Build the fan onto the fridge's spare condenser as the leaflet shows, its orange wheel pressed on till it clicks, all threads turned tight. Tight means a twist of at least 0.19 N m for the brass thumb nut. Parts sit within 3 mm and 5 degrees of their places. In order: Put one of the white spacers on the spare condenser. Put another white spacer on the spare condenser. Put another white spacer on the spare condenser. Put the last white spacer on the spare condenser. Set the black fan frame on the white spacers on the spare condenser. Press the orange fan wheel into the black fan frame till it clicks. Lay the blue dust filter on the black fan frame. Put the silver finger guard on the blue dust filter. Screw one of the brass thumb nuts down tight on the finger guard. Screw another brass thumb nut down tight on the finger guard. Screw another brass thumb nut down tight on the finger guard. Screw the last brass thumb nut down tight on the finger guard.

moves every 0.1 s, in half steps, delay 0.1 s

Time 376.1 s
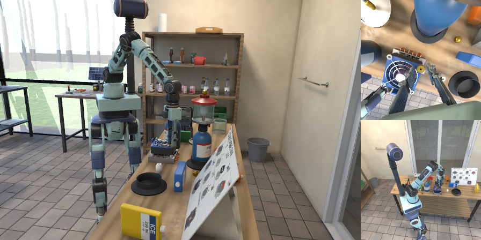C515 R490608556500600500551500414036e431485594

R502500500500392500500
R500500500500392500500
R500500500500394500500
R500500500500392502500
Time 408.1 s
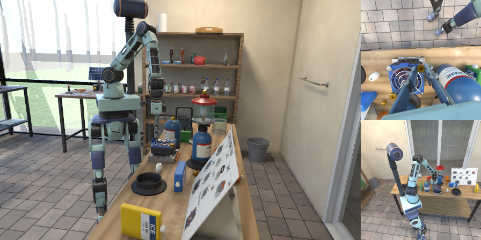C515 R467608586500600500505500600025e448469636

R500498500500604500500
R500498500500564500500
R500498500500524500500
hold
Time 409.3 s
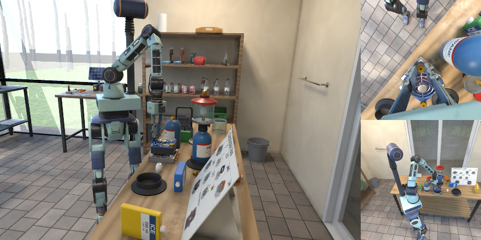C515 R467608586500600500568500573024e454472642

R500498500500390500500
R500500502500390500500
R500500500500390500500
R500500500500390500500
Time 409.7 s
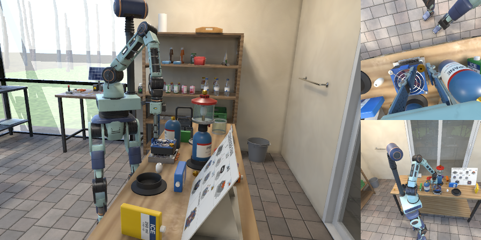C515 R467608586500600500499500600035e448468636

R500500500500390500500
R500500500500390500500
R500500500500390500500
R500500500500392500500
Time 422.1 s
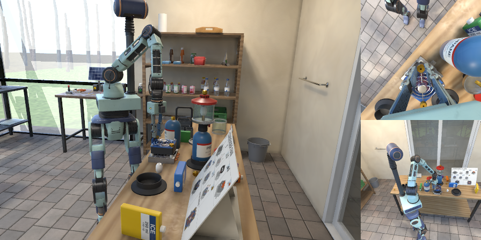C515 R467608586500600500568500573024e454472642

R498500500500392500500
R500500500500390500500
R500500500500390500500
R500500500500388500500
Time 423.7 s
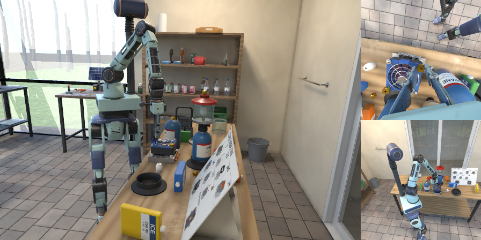C515 R467608586501600500481500598024e447468634

hold
hold
hold
R500500500500514500500
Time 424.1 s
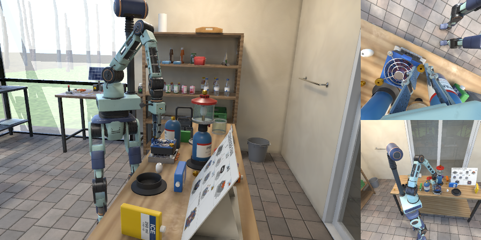C515 R467608586501600500448500585024e444467631

R500500500500534502500
R500500500500544502500
R500500500500542500500
R500500500500528500500
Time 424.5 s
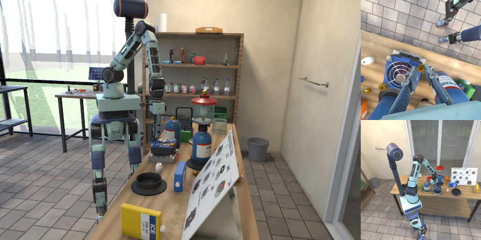C515 R467608586500600500465500594024e446467633

hold
hold
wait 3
R500502500
hold
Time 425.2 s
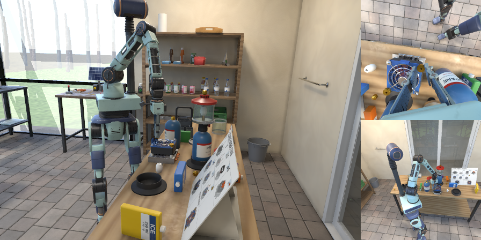C515 R467608586500600500476500597024e447468634

hold
R500502500500502500512
hold
hold
hold
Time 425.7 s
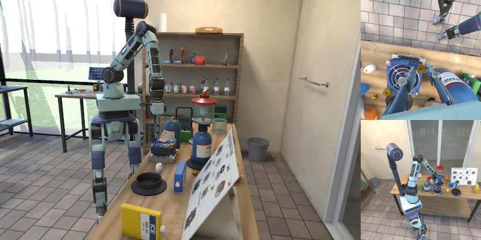C515 R467608586500600500476500597037e447468634

R500492500
R500480502
R504458506500498500500
R512436514500492500500
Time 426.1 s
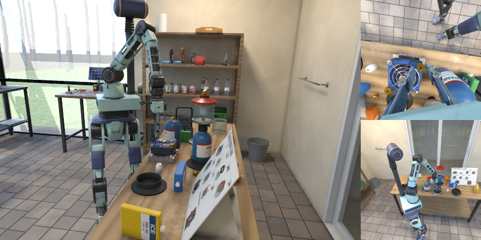C515 R467605586500600500476500597036e446467635

R522420528500486500500
R532418542500480500500
R542422552502474500500
R550432560502470502500
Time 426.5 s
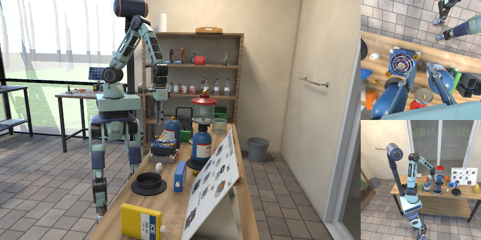C515 R473588593500600500465500594036e438459644

R558450568500468502500
R564472576500464500500
R566490582500460500500
R564500580500460500500
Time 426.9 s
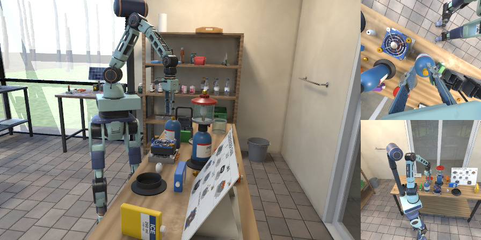C515 R486579608500600500442500581036e433455653

R568506582502460500500
R566512580502460500500
R566520580500460500500
R566524580500460500500
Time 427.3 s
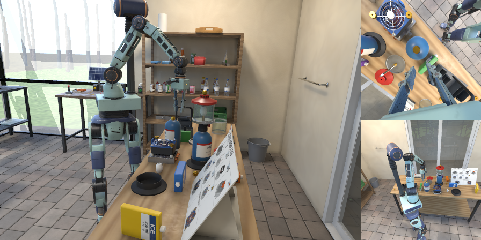C515 R500581626499600500420500560036e437457658

R564526580502460498500
R564528580502460498500
R562528576500462498500
R564528576500462500500
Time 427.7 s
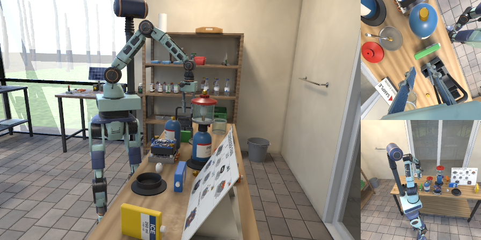C515 R514587644499600500406499533036e446463662

R564528580502462500500e542542530
R564528578502464498500
R564528580500462498500
R564528576500462498500
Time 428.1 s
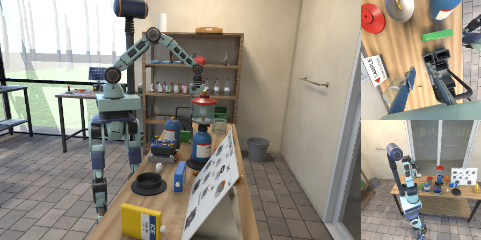C515 R528593661499600500400499505036e455473669

R564528580502460498500
R562528578502462498500
R550528582500462498500
R530532590500462498500
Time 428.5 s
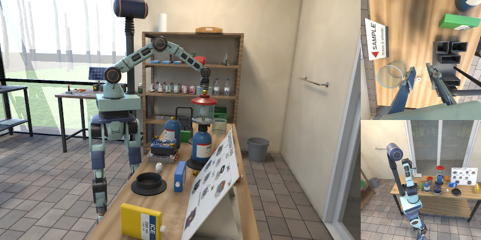C515 R542599679499600500403499475036e464485674

R514542594500464498500
R504556584500466498500
R502566578502470500500
R502564566502474500500
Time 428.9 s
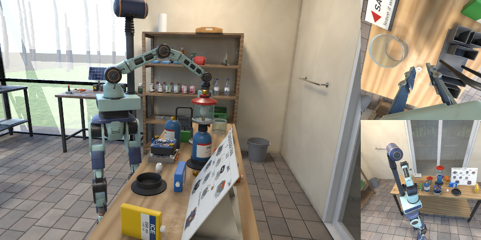C515 R544610698499600499414499450036e469496681

R500556550500480498500
R500540526500490498500
R500524508
R500512500
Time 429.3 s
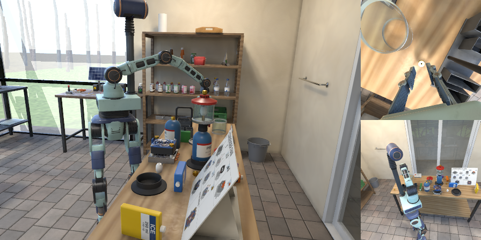C515 R545620707500600499420499440036e471506687

hold
R500500500
hold
hold
R498514500
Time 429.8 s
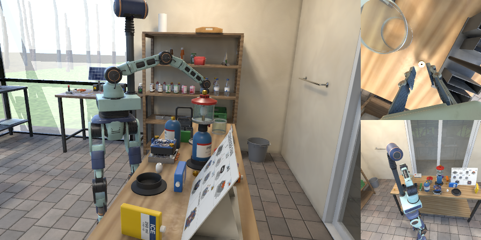C515 R545621707500600500420500440036e472507686

R498528498
R496544498
R498548500
R498536500
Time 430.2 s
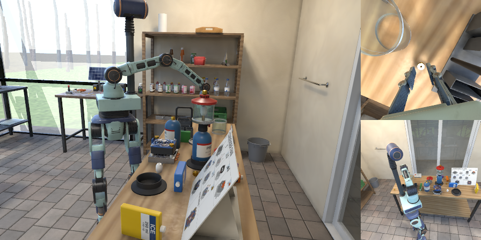C515 R544628707500600499420499440036e473510687

R498522500
hold
R500504500
R502500500500500500482
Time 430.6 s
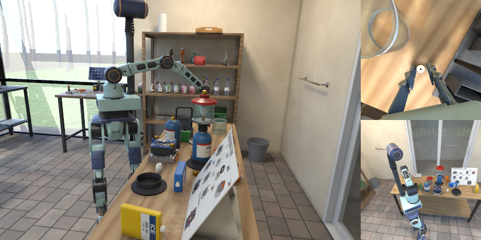C515 R544633707500600500420500440036e473514687

hold
hold
hold
hold
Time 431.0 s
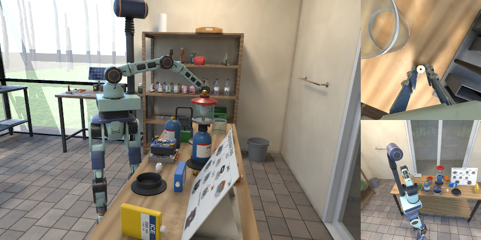C515 R544633707500600499420499440025e474514687

hold
hold
hold
R500486500
R498468496500498500500
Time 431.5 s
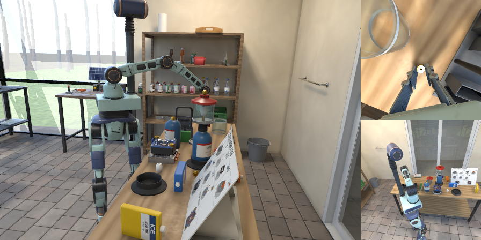C515 R544632707500600499420499440024e474514687

R496442488500492500500
R494426476500486500500
R492422454500476502500
R486428434500464502500
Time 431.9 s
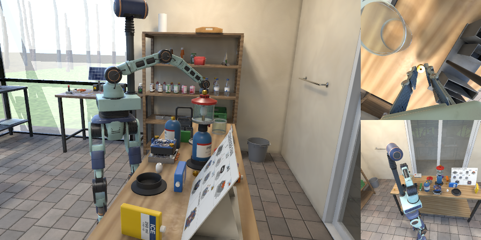C515 R543619703501600500425500434024e471504685

R484446414500454502500
R480460404500448502500
R480470400500444502500
R482472400500444502500
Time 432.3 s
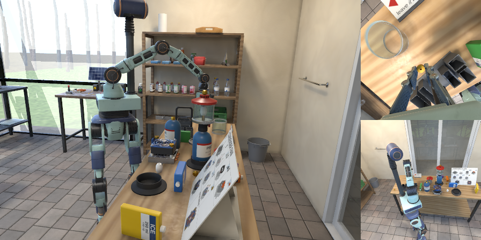C515 R539608684500600500453500412024e468490672

R480472400498444502500
R480470400498444500500
R480470400500444500500
R480472400500444502500
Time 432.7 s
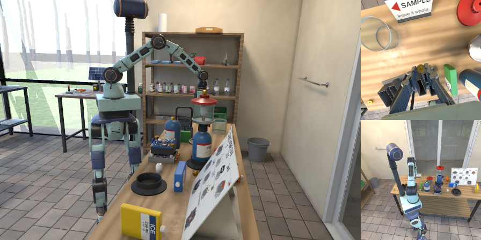C515 R535602662501600500494500400024e464482657

R476472400500444502500
R472470404500446502500
R462468402498444502500
R456470408498444502500
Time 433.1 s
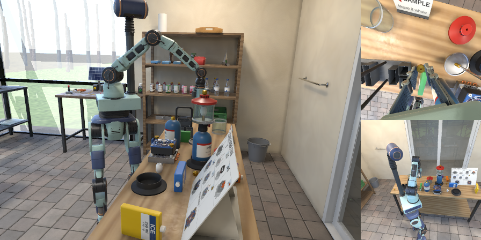C515 R530595640500600500536500407024e458476642

R450472414500444500500
R446472416500444500500
R444470416500444502500
R444470414500442502500
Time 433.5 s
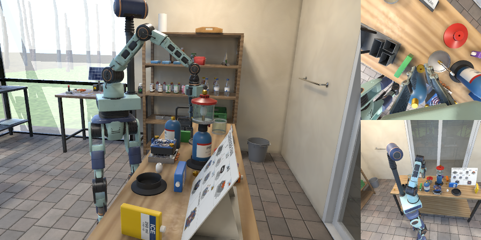C515 R518589621501600500572499430024e447470630

R442476416500444502500
R442482416500444502500
R442492412500442502500
R442508414500444502500
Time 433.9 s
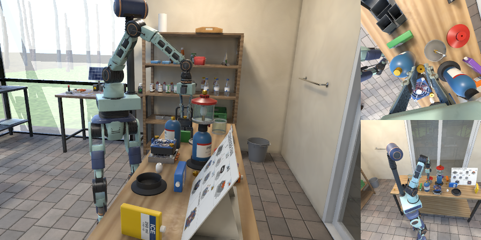C515 R506584602500600500594500467024e435466620

R450538426500452500500e478512458
R458564438500458500500
R466576450498466500500
R472574460498472500500
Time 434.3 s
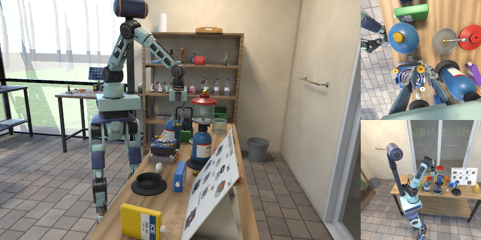C515 R495594586500600501600500501024e430469610

R484554476498484500500
R494536490500494500500
R498518498
R500506500
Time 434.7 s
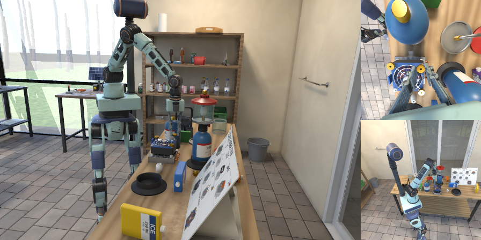C515 R492605582500600501599500512024e431475603

R500502502
hold
hold
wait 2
R502502498
